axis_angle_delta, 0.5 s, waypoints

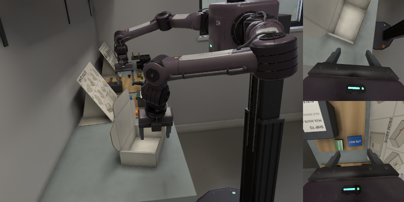R 526 -543 998, 0 0 -100, 100 -6 0, 85. L 456 242 1030, 2 -41 -91, -100 6 -5, 80. Base. Camera 542 1005 1476, -10 -92 -38, -99 14 -8

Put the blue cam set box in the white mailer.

right position: 1.0 0.8 -7.7; rotation: 0.08 0.08 0.99 0.5; gripper: 8.8
left position: 0.0 0.0 0.0
base: 0.0 0.0 0.0
